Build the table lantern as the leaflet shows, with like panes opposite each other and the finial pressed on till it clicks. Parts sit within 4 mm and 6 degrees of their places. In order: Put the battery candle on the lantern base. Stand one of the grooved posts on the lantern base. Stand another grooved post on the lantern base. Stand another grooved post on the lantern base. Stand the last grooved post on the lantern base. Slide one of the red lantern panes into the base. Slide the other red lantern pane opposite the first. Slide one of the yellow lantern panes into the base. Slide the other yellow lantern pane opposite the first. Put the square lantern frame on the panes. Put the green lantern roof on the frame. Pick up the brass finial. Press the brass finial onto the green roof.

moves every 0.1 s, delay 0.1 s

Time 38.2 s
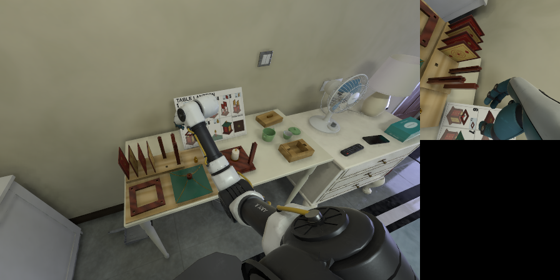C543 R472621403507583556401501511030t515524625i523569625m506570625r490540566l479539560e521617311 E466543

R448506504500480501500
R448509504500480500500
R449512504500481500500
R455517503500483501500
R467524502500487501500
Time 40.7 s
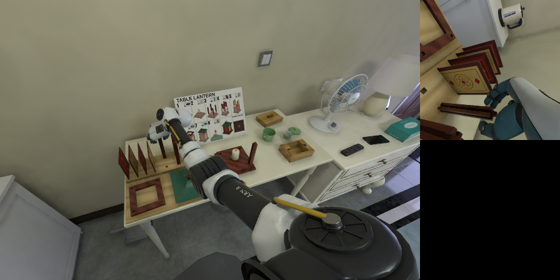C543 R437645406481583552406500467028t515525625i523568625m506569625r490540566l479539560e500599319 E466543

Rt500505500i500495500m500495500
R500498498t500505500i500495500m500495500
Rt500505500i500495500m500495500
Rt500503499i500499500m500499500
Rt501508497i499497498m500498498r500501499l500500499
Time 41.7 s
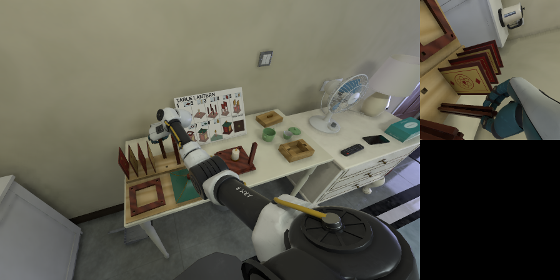C543 R437646406481583552406500467013t515533624i524561625m506562625r490540562l479539556e500599319 E466543

hold
Rl501499501
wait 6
R499489498
R499480498
R499469498
R500462498
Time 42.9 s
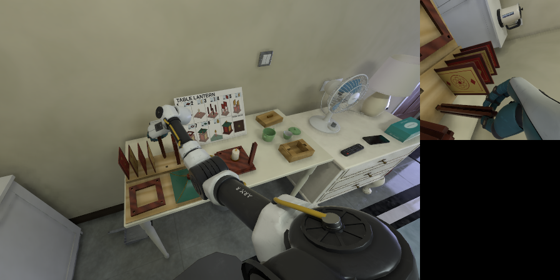C543 R437641406481583552406499467013t515533624i523561625m506562625r491540562l481537557e500599319 E466543

R500452498
R500445498
R500442499
R500443499
R501445499
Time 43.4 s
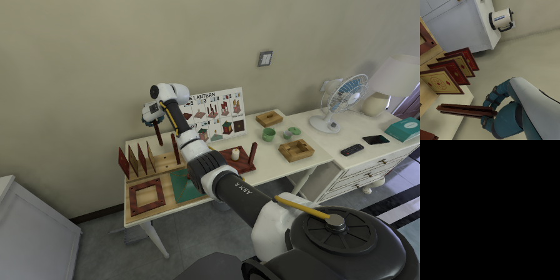C543 R437616406481583553406499467013t515533624i523561625m506562625r491540562l481537557e499596321 E466543

R504450498
R518462499
R533474501
R547486503
R553493503
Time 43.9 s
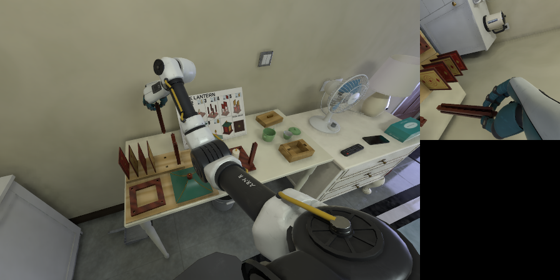C543 R447597407481583553406500467013t515533624i523561625m506562625r491540562l481537557e501590326 E466543

R556500502
R555503502
R554507502
R553509503
R553512503
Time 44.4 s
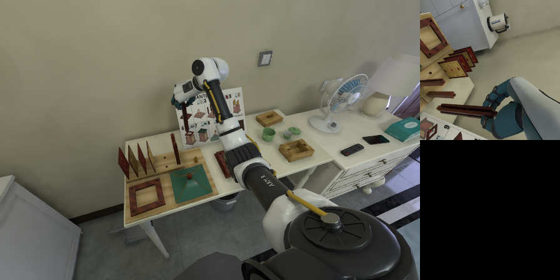C543 R474599409481583553406500467013t515533624i523561625m506562625r491540562l481537557e524596329 E466543

R554514503
R553518502
R550520502
R547526502
R543531502
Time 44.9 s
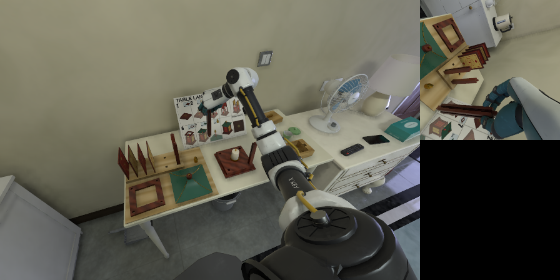C543 R501608411481583553406500467013t515533624i523561625m506562625r491540562l481537557e551597327 E466543

R534538501
R523542500
R512543499
R504538499
R499530498
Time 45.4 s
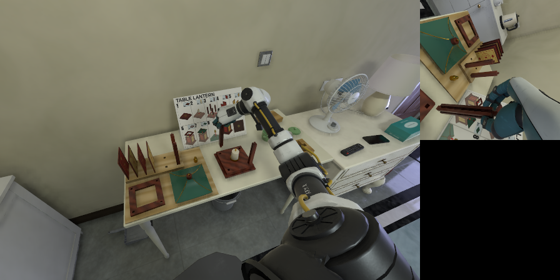C543 R514629412481583552406499466013t515533624i523561625m506562625r491540562l481537557e563599322 E466543

R499521498
R500510498
hold
R500498498
hold
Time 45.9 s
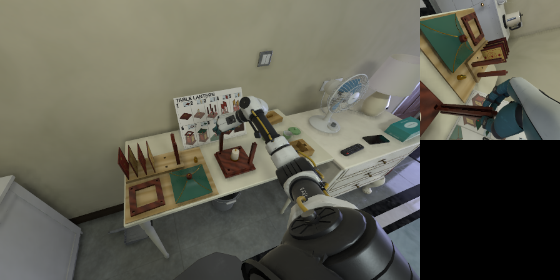C543 R514637412481583552406499467013t515533624i523561625m506562625r491540562l481537557e562602320 E466543

hold
R499500498
R498502498
R498503498
R499502498
R500504498
